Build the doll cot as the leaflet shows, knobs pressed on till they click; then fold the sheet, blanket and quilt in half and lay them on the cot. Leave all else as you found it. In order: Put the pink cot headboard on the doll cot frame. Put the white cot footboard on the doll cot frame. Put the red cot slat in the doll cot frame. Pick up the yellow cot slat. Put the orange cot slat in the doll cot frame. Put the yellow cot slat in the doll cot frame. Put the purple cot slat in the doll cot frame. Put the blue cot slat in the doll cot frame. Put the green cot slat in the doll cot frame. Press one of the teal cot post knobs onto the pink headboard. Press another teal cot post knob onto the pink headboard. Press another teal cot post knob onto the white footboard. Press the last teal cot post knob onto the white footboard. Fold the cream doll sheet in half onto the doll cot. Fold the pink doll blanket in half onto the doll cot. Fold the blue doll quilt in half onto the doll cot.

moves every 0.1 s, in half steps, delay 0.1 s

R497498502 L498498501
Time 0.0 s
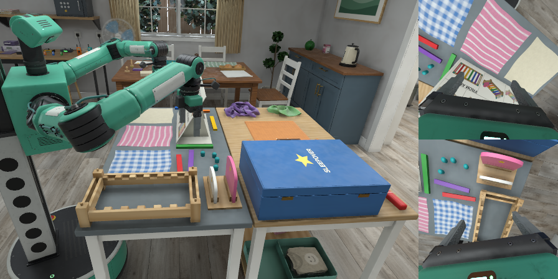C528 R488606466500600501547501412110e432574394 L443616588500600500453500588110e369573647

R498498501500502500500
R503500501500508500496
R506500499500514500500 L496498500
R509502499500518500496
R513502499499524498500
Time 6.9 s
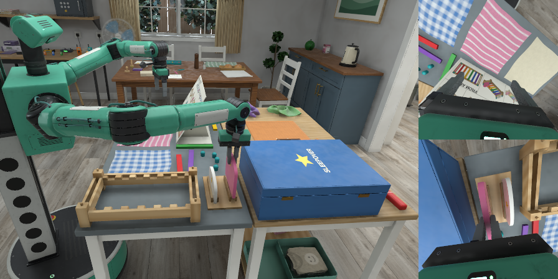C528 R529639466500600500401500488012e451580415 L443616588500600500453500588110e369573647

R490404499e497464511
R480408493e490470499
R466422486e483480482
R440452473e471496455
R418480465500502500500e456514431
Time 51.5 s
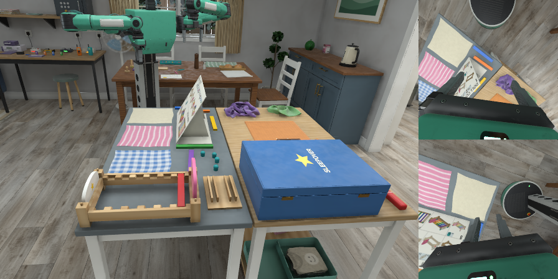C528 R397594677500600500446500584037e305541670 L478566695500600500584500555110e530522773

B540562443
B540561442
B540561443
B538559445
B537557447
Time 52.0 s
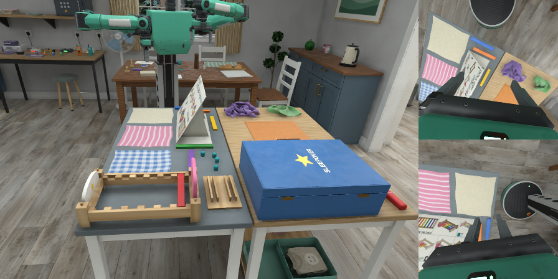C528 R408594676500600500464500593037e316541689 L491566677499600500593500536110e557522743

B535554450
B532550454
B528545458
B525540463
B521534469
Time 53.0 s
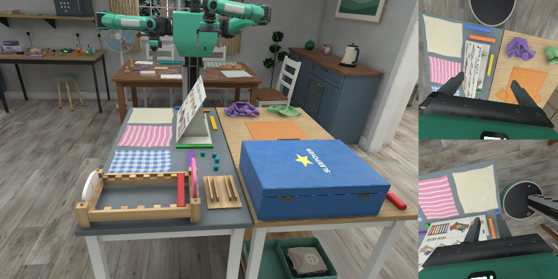C528 R421594672499600500490500599037e335541709 L502566652499600500599501511110e583522698

hold
hold
hold
hold
hold
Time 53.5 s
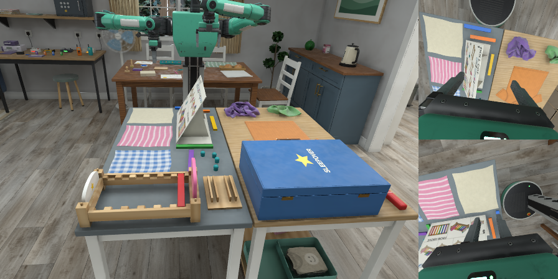C528 R420594672500600500490500600037e335541709 L501566652500600500599500510110e583522697

hold
hold
hold
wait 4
L508510498500500500495
L516524492498500501484
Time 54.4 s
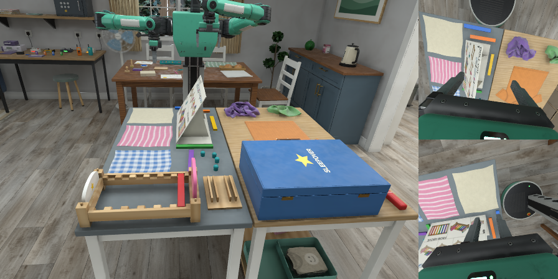C528 R421594672500600500490500600037e335541709 L501566652500600500599500510110e583522697

L526538485499500503500
L533548480499500503483
L540564474499498503500
L544574469500498504483
L548582467500500504500
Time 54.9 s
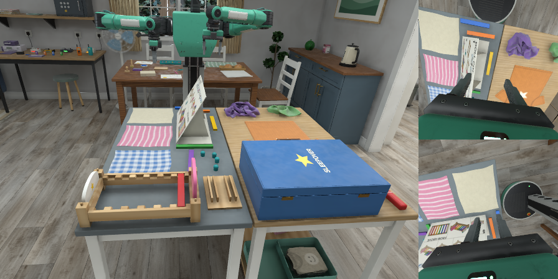C528 R421594672500600500490500600037e335541709 L507577646498600500599502511077e587529698

L549582466498500504484
L549582466498500504500e519544505
L546580468499498505494e517542506
L536584474
L523588479
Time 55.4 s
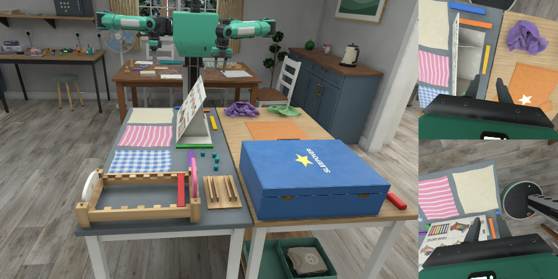C528 R421594672500600500490500600037e335541709 L520599636494600500599506512038e594542699

L511596484
L502598487
L498600489
L497598490
L493598492
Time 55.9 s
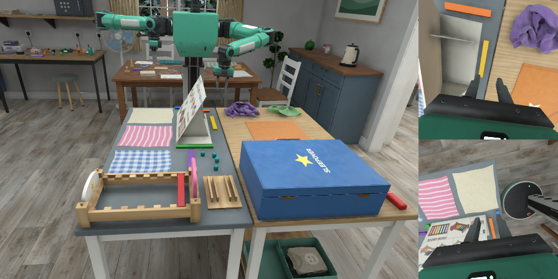C528 R421594672500600500490500600037e335541709 L522624631493600500599507512038e592555698

L489596493
L481590495
L475582497e461540486
L476568498
L481554500
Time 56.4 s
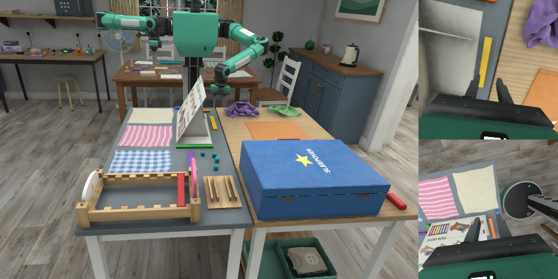C528 R421594672500600500490500600037e335541709 L518649629493600500599507512038e584568695

L484540500
L489528502
L497514502
L501504502
hold
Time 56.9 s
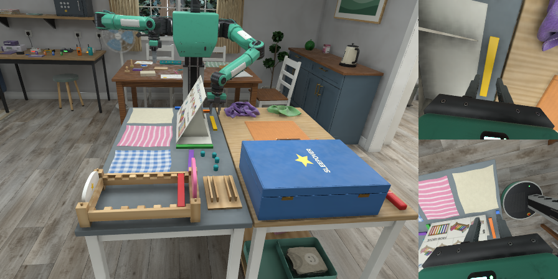C528 R421594672500600500490500600037e335541709 L514660629493600499599507512038e579573693

hold
hold
hold
L502496503
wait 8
L501520502
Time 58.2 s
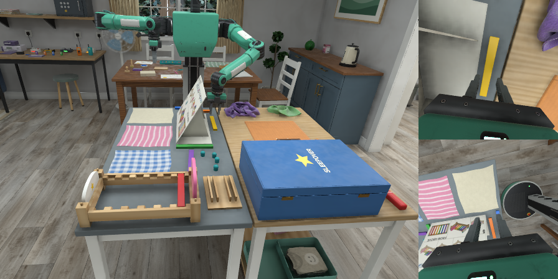C528 R421594672500600500490500600037e335541709 L514660629493600499599507512038e579573694

L498544501
L497558502
L497552502
L498532504
L499510503
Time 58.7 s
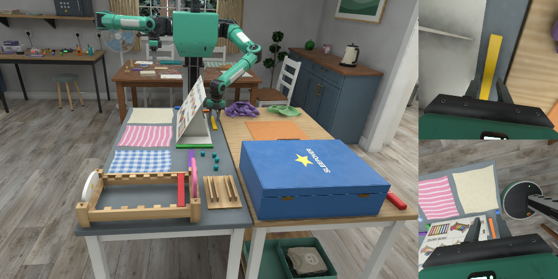C528 R421594672500600500490500600037e335541709 L513671629493600499599507512038e576579694

hold
hold
hold
L501502502
L501506502
L499508503
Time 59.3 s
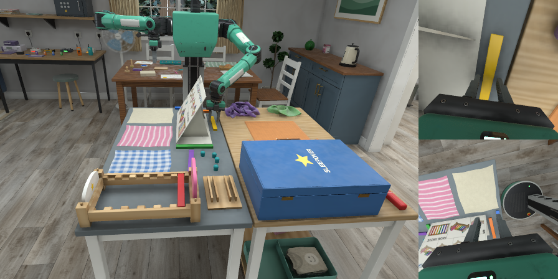C528 R421594672500600500490500600037e335541709 L513672629493600499599507512038e575580694

L499508503
L501508502
L501508502
L501508502
L502508503
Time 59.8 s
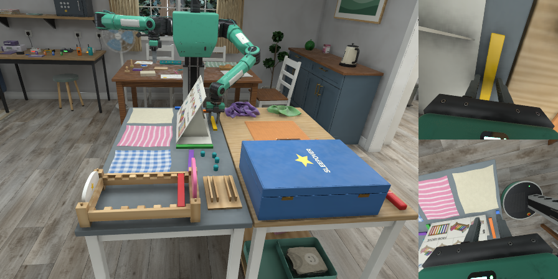C528 R421594672500600500490500600037e335541709 L513675629493600499599507512038e574582694

L502508503
L501498502
L502498503
hold
hold
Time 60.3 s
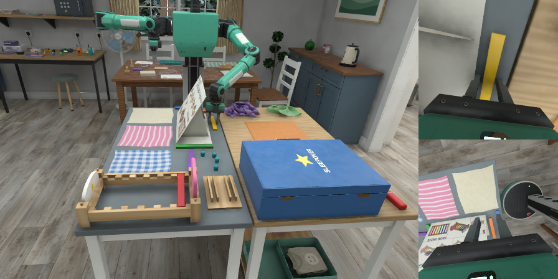C528 R421594672500600500490500600037e335541709 L513675629493600499599507512038e573582694

hold
hold
L501498502500500500462
hold
hold
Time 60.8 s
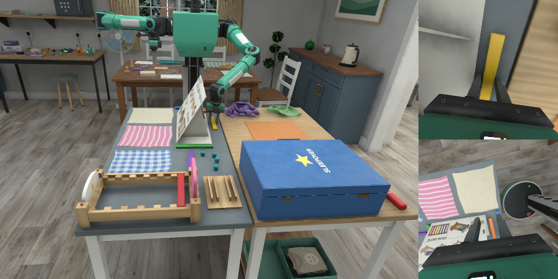C528 R421594672500600500490500600037e335541709 L513675629493600499599507512025e574582694

hold
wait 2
R515498505 L504488502
R530498508 L507474503
R549498512 L511458503
R563498516 L514446503
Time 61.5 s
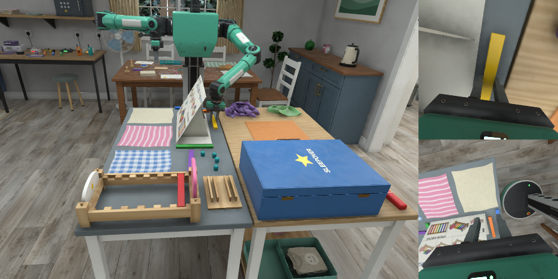C528 R424594673500600500490500600037e337541707 L514672629493600499599507512024e575581694

R579498518 L516432504
R591498520e569484436 L520424507
R597498521e579484434 L525420506
R598498523e586486437 L527420507
R598498523e586490441 L527420507
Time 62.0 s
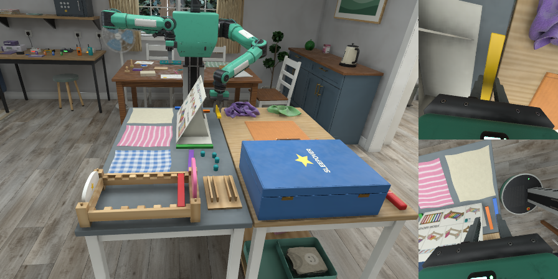C528 R446594677499600500490499600037e353537692 L519654629493600499599507512024e583571695

R597498521e594488446 L527420507
R596500520 L529420510
R593504519499500503500 L530422515
R592510517499498505500 L530424519
R593516515498498508500 L532424523
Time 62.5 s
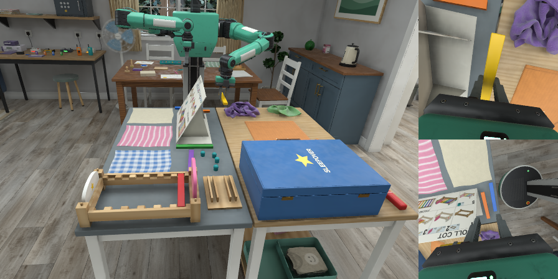C528 R472594682497600500490499600037e378534678 L526633632493600499599507512024e593560699

R592520513497498511500 L533428527
R592520513497498511500 L533428527
R592520513497498511500 L533426527
R588522510497498511500e616500496 L534428529
R582526509496496509500 L536436532
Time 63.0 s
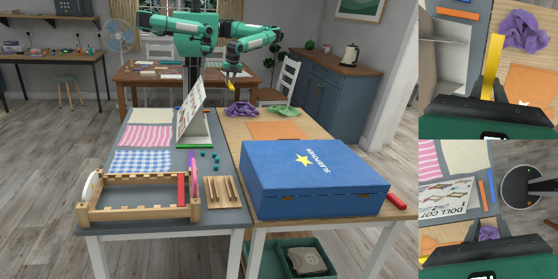C528 R497600685487599499488499599037e409535671 L535614638493600499599507512024e603551706

R571532506498498508500 L540444536e534474533
R548554502499498505500 L548456546501502497500e538474540
R522572494 L553468550
R503586489 L555474553501500497500
R496592486 L558474554502500496500
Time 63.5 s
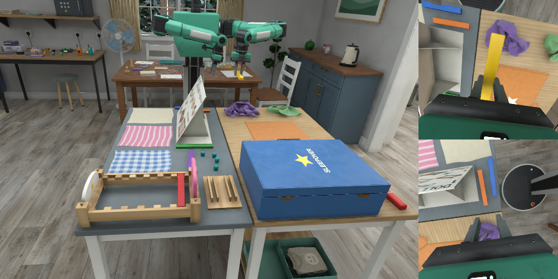C528 R511614684481598498487500599037e430540671 L549603649494600499599506511024e614544717

R495594487 L558474554
R490594487 L558474554501500497500
R482592490 L559476556501500497500
R473590490 L558476554502502496500
R468584489500500500500 L554476552502502496500
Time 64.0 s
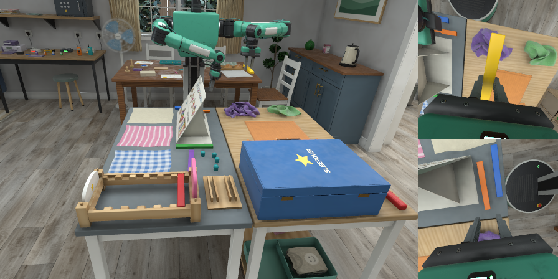C528 R508640680481598498487500599037e431554671 L565597663497600499599504511024e626543733

R466576490 L549478547
R470564492 L542480540501500497500
R475552494 L535484535501500497500e514492538
R482538497 L524486525e510492529
R486526499 L517490518501500497500
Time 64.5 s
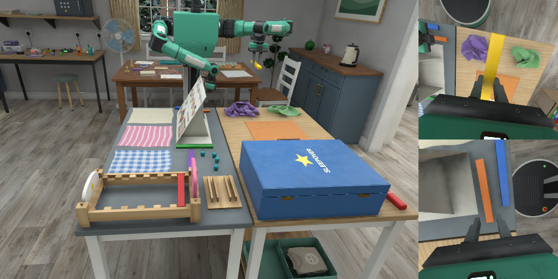C528 R501658678481598498487500599037e427565671 L577592673499600500599501510024e633543748

R491512501 L509494511
R496504500
hold
hold
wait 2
R497498502 L494496501
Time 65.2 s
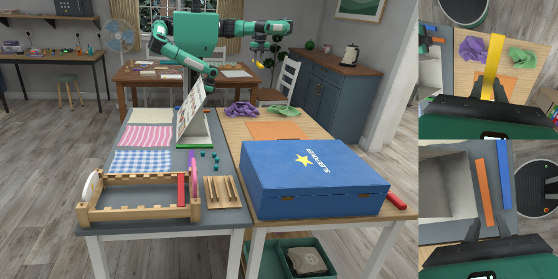C528 R500660677481598498487500599037e426567671 L579592674500600500599500510024e634542751

R496498500
L494498501
hold
hold
hold
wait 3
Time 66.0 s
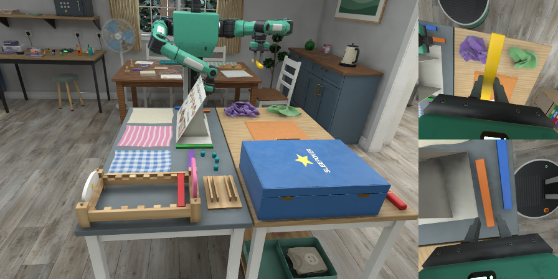C528 R500660677481598498487500599037e426567671 L579592674500600500599500510024e633542750

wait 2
R494520501
R488544500
R486554499
R487550501
R489534502
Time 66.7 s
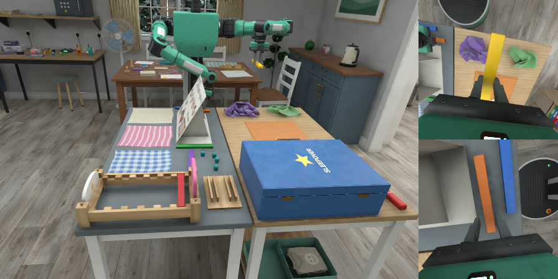C528 R498668677481598497487501599037e426571672 L579591674500600500599500510024e633542750

R490524506 L499500498
L500500496500500500500
hold
hold
hold
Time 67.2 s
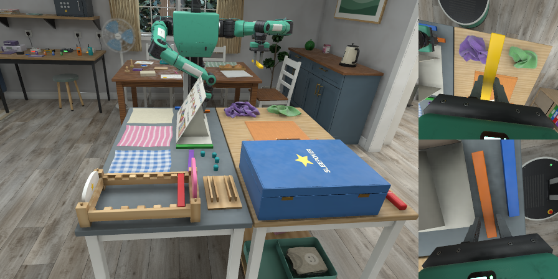C528 R497672677481598498487500599037e426574673 L579592674500600500599500510024e633543750

R496500505
R497504502
R497508502
R496510500
R496508500
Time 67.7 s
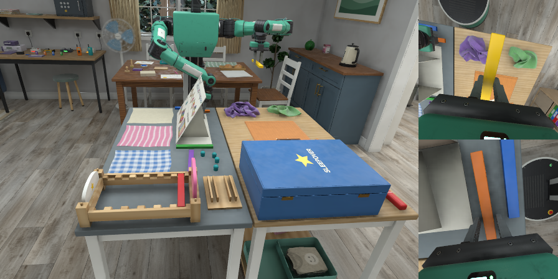C528 R497673677481598498487500599037e425575673 L579591674500600500599500510024e633542751

R497508502
R497508502
R497508502 L497498502
R497508499
R498498501
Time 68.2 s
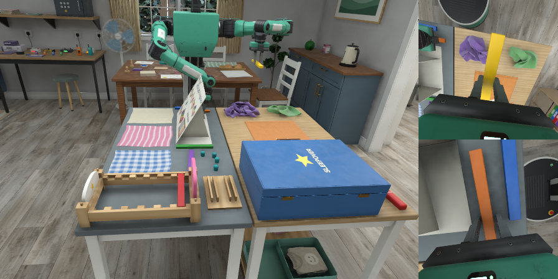C528 R496675677481598498487500599037e425576673 L579591674500600500599500510024e633542750

L498498501
hold
hold
hold
hold
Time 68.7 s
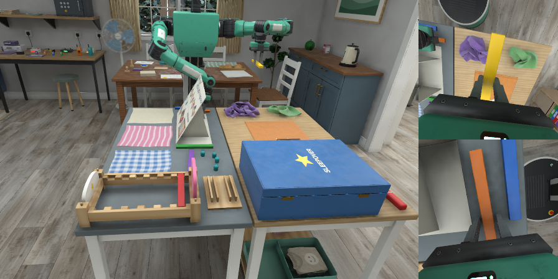C528 R496675677481598498487500599037e425576673 L579591674500600500599500510024e633542750

Re511488498
Re527462495
Re541440494
Re555434498
Re555436502
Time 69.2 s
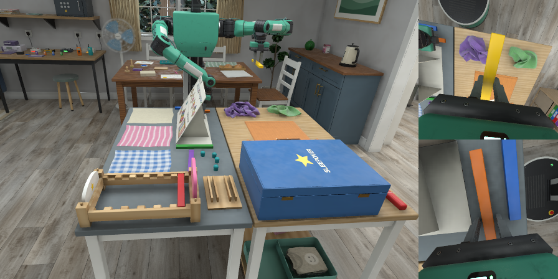C528 R497675677481598497487500599037e430568672 L579591674500600500599500510024e633542750

Re555442507
hold
hold
R496498500
hold
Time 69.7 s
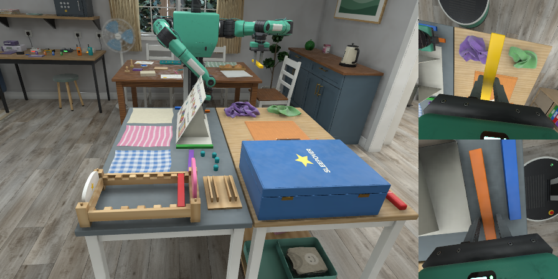C528 R497675677481598497487500599037e440557673 L579591674500600500599500510024e633542750

hold
hold
hold
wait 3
R498498501500500500463
hold
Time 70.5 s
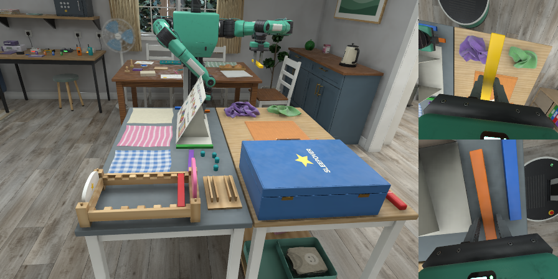C528 R497675677481598497487500599037e439557673 L579591674500600500599500510024e633542750

hold
hold
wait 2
R501486506e495502499
R503472510e484506496
R503456517e465510493
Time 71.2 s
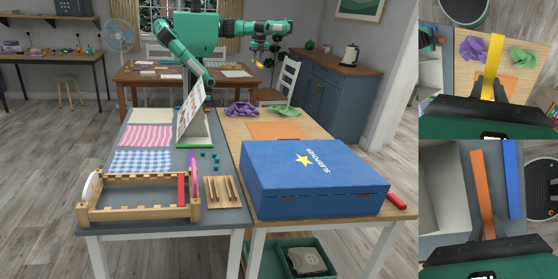C528 R497674677481598498487500599024e439557672 L579591674500600500599500510024e633542750

R503446528e471502494
R502434543e488474496
R499426557 Le498502497
R493422558
R485416549500502500500
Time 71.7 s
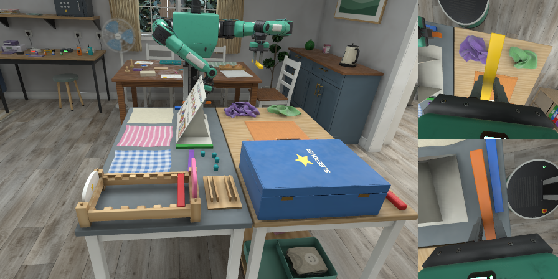C528 R498660686481598497487500599024e434552671 L579592674500600500599500510024e633543751

R471418534
R462412518
R458410511
R455408511
R455408511
